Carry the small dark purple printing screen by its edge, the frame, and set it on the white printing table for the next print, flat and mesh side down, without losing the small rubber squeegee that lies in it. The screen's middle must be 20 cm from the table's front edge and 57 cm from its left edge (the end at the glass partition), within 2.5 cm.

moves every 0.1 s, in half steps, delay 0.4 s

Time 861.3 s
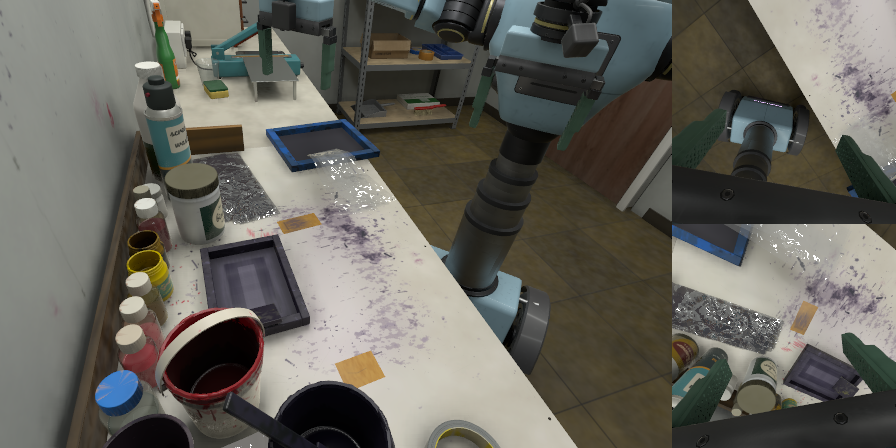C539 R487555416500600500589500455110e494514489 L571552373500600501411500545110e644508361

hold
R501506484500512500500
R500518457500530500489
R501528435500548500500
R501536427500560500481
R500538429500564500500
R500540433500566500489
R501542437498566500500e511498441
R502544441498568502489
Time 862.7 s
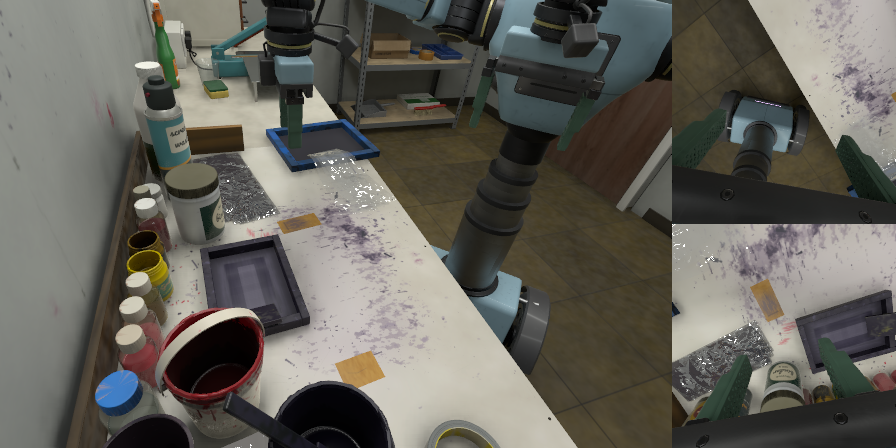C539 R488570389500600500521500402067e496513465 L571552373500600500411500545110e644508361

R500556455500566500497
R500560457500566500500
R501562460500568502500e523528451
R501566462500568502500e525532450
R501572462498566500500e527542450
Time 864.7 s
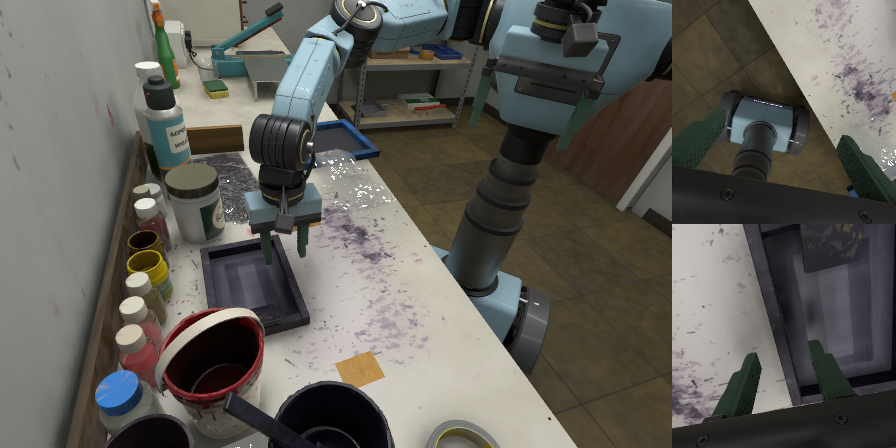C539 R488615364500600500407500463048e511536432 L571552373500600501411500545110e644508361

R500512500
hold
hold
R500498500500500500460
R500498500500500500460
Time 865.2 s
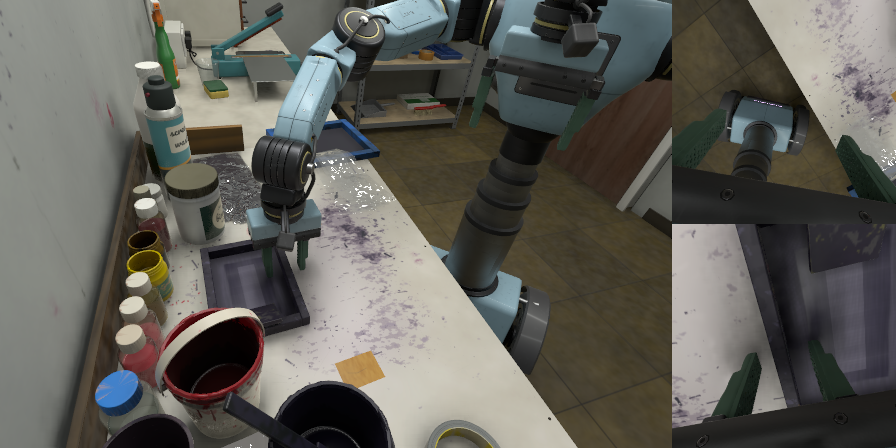C539 R488622364500600500407500462048e512541430 L571552373500600501411500545110e644508361

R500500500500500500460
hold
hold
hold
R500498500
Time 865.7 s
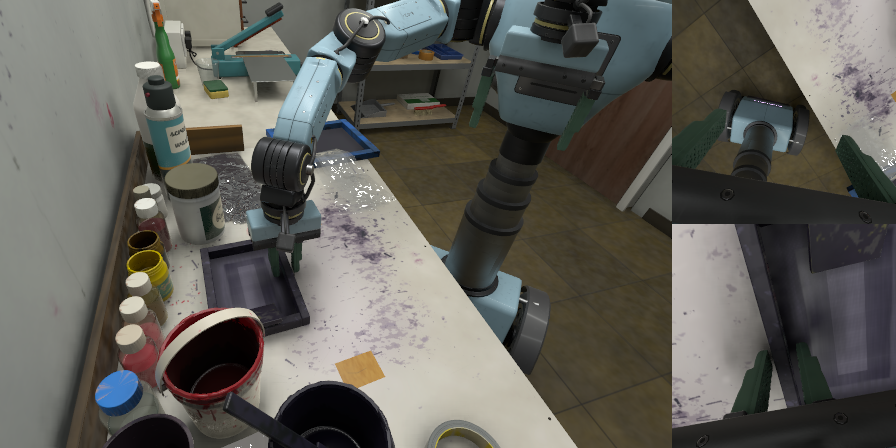C539 R488622364500600500407500462018e513541430 L571552373500600501411500545110e644508361

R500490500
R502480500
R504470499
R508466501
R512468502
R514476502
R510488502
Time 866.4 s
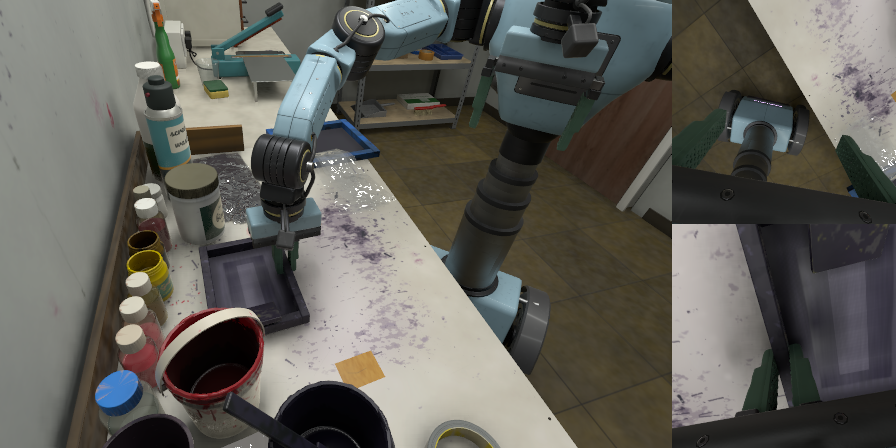C539 R488620364500600500407500462013e512540431 L571552373500600501411500545110e644508361

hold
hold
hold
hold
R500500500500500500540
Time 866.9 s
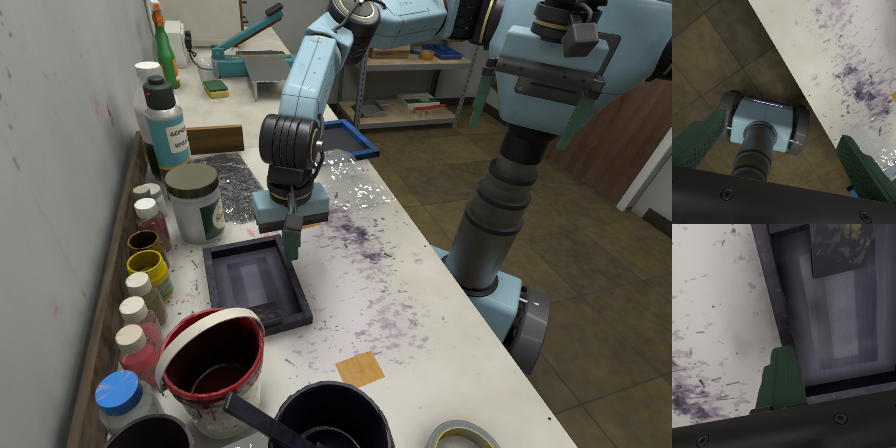C539 R491613365500600500407500462000e509534433 L571552373500600501411500545110e644508361

R500500500500500500540
R500500500500500500540
R500500500500500500536
hold
hold
hold
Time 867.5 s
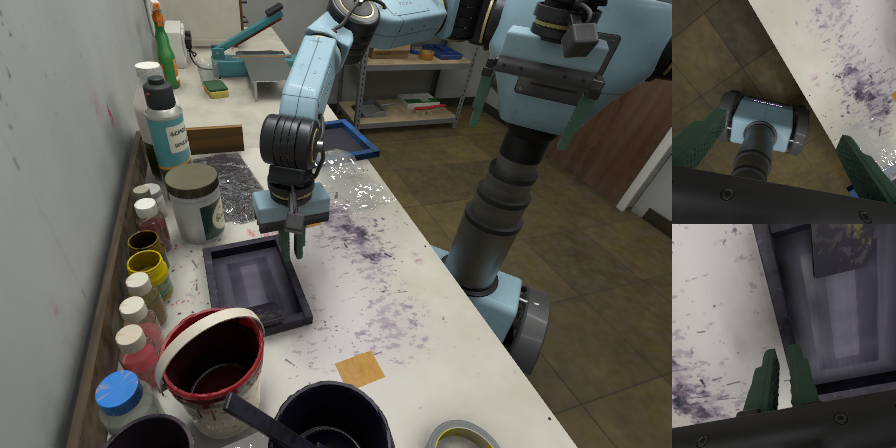C539 R491613365500600500407500462019e509534433 L571552373500600501411500545110e644508361

hold
R501502492
R503504474
R503514470
R504528480
R499534492
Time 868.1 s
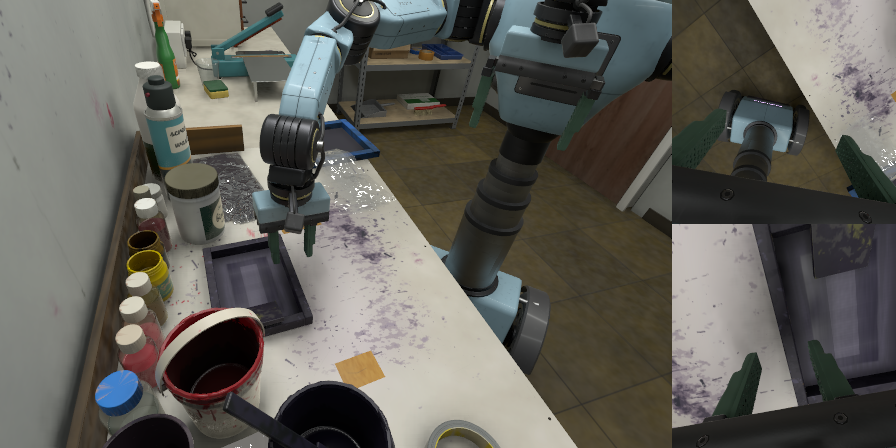C539 R491613365500600500407500462048e509534433 L571552373500600501411500545110e644508361

R499532496
R500526498
R500518498
R500510500
R500504500500502500500
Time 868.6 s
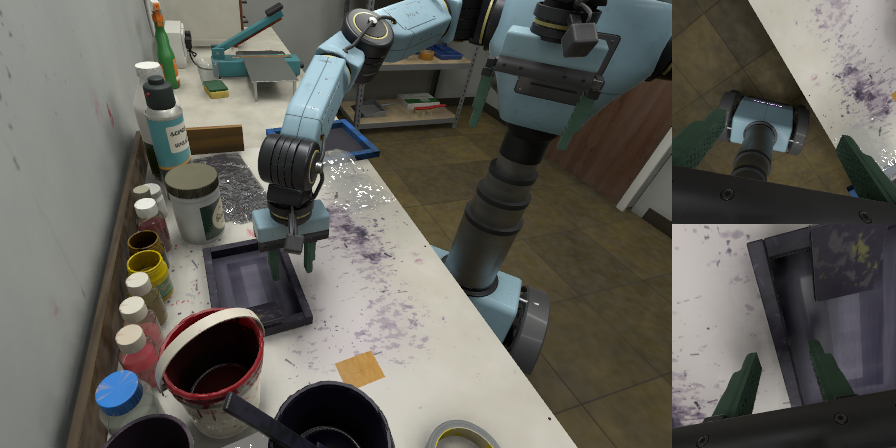C539 R491619360500600500407500462048e516540427 L571552373500600501411500545110e644508361

hold
hold
R500500500500500500460
R500500500500500500460
R500500500500500500460
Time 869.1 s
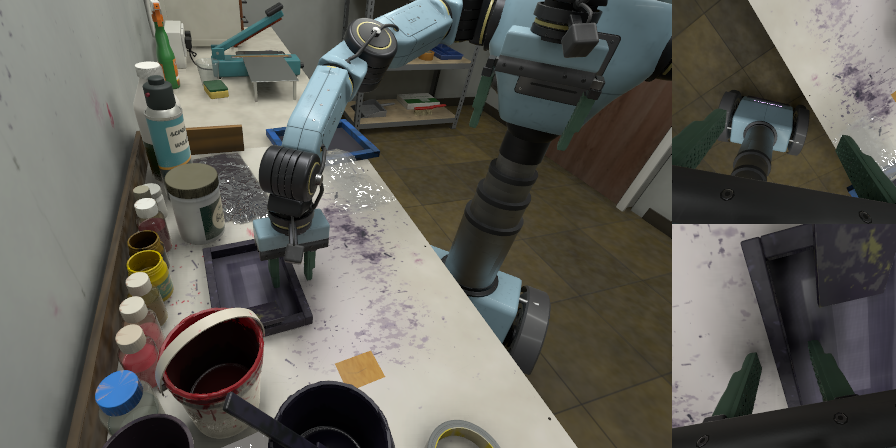C539 R491623360500600500407500463048e518544425 L571552373500600501411500545110e644508361

R500500500500500500469
hold
hold
R500496500
R500488500
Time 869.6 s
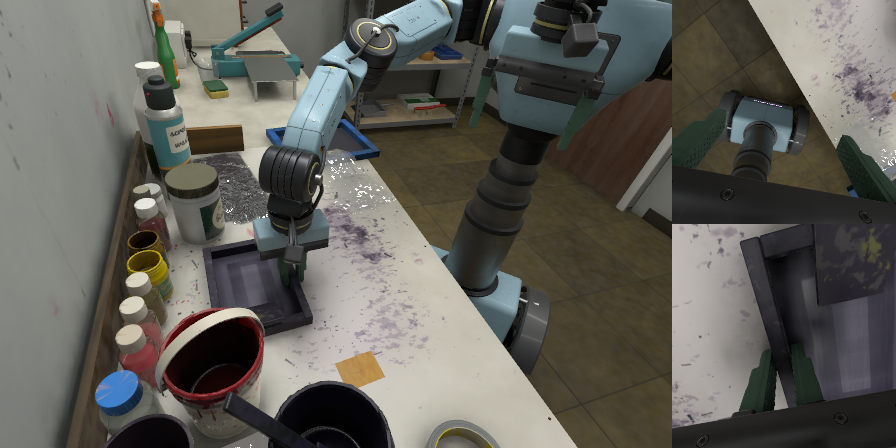C539 R491623360500600500407500463013e518544425 L571552373500600501411500545110e644508361

R502476500
R504466501
R508464501
R514468502
R514480502
hold
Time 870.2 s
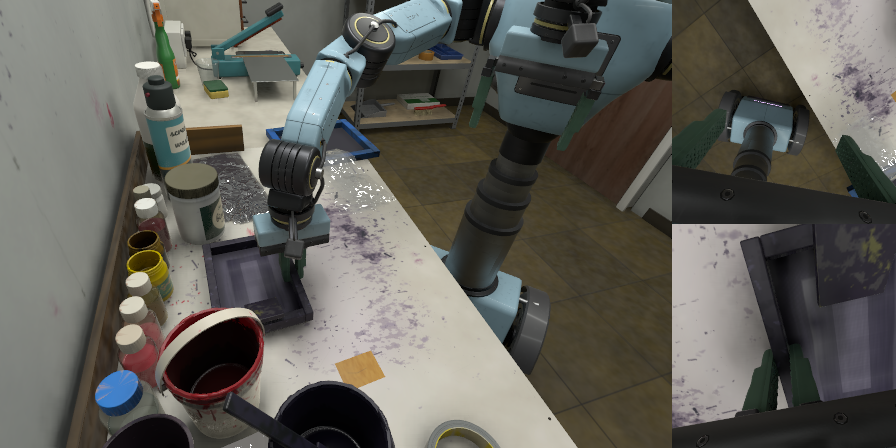C539 R492619360500600500407500463013e517542426 L571552373500600501411500545110e644508361

R502498500
hold
R500498500500500502500
hold
hold
R516498501
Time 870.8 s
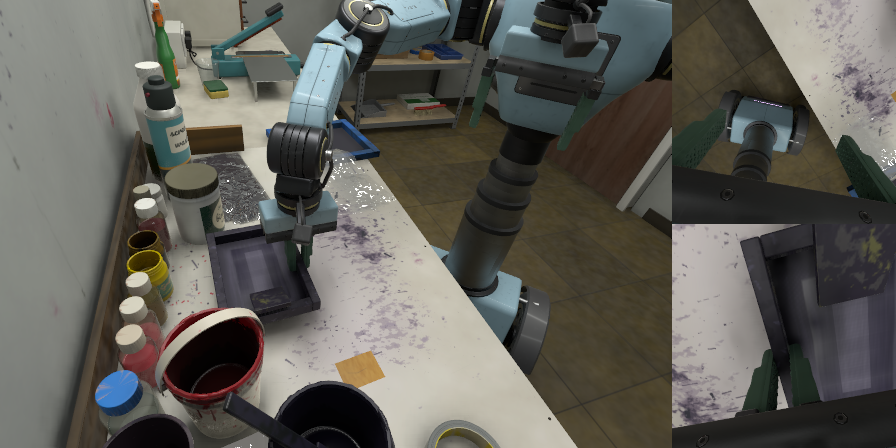C539 R494614360500600500407500463013e513536429 L571552373500600501411500545110e644508361

R536496502
R556494506500502500500
R571494511500504500500
R581496512500506500500
R589498512500506500500
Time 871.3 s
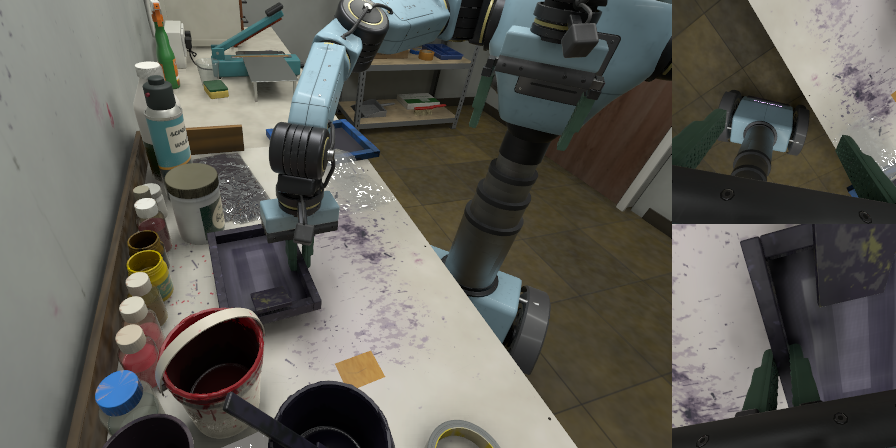C539 R495614360500600500407500463013e513536429 L571552373500600501411500545110e644508361

R587502512500504500500e505478495
R581508510500504500500
R568518508
R554526506500502500500
R532532504
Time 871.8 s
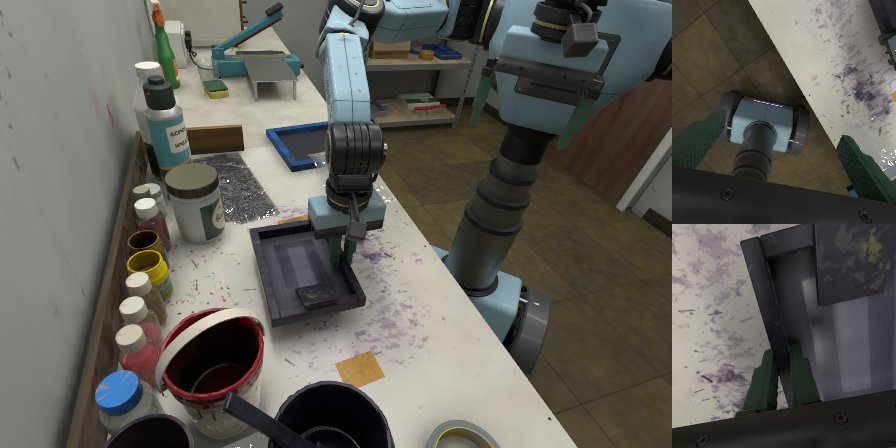C539 R515613363500600500406500467013e510530432 L571552373500600501411500545110e644508361

R516534501
R504528501
R500518500
R500508500
R500502500
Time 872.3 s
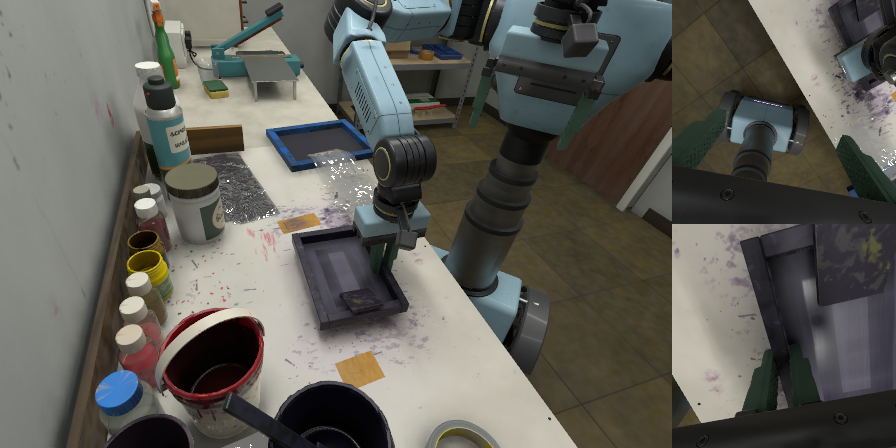C539 R531618364500600500405500469013e513529429 L571552373500600501411500545110e644508361

hold
hold
R500502500500500500527
hold
hold
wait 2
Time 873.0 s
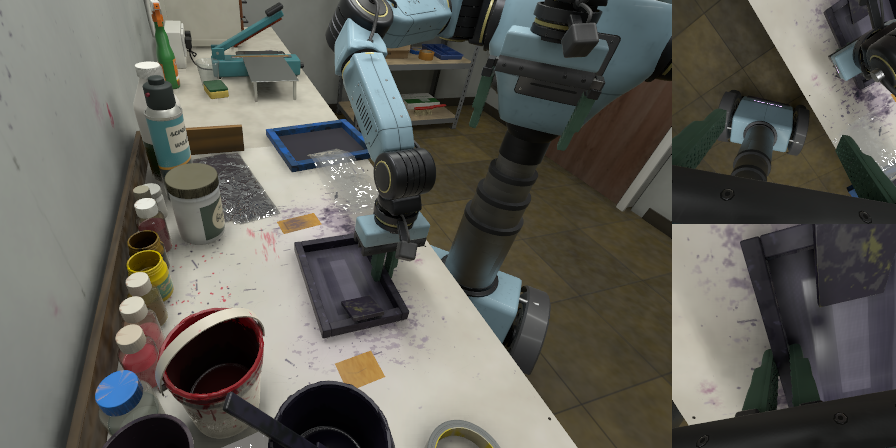C539 R532623365500600500405500469013e514532428 L571552373500600501411500545110e644508361

hold
R500490500
R500470500
R500444500500500500527
R500424500
R500410500500500500540
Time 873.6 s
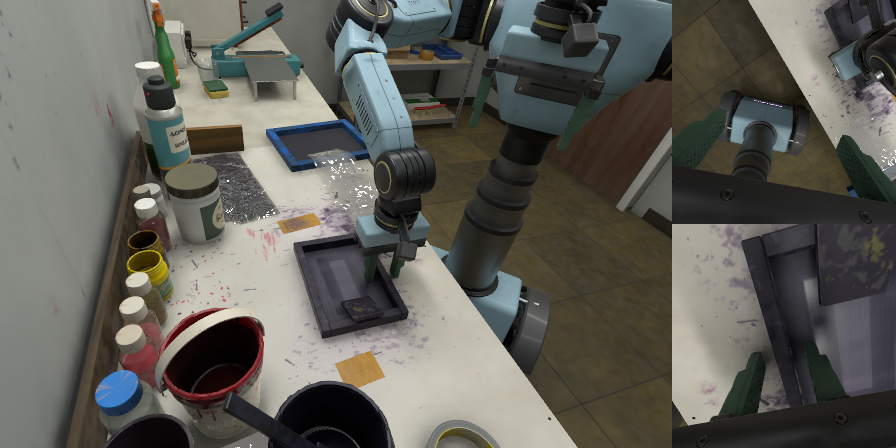C539 R532623365500600500405500469040e514532428 L571552373500600501411500545110e644508361

R500404502500500500540e495442515
R500410502500500500535
R502424500
R502450500
R500478500
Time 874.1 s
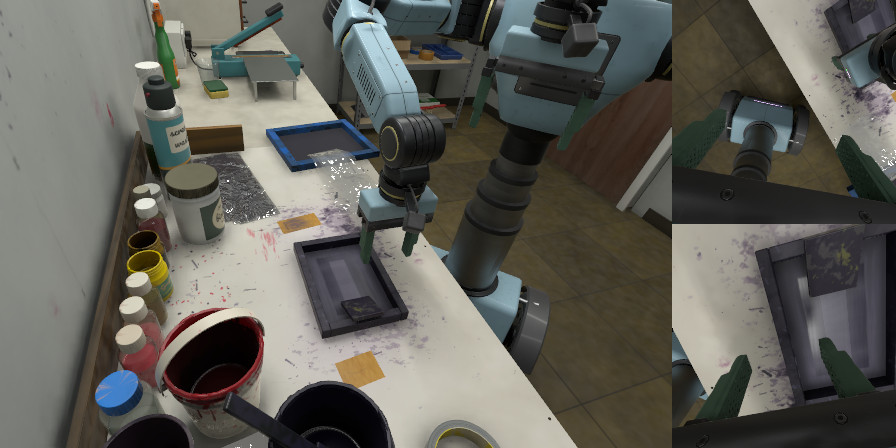C539 R532607364500600499405500469075e512523431 L571552373500600501411500545110e644508361

hold
hold
hold
hold
hold
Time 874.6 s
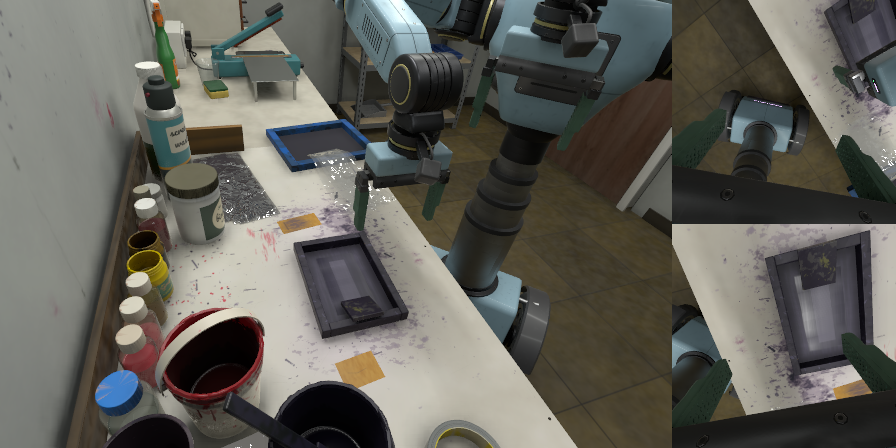C539 R532590365500600499405500469110e511514434 L571552373500600501411500545110e644508361

hold
hold
hold
hold
hold
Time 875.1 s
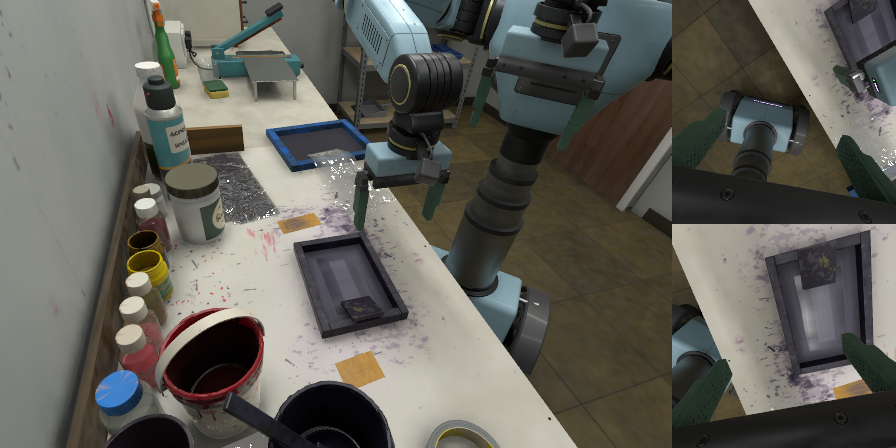C539 R532590365500600499405500469110e511514434 L571552373500600501411500545110e644508361

hold
hold
hold
hold
hold
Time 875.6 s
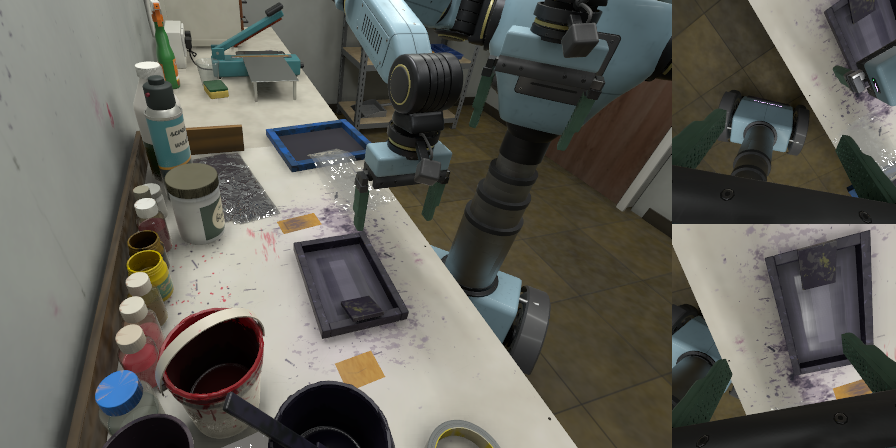C539 R532590365500600499405500469110e511514434 L571552373500600501411500545110e644508361

done
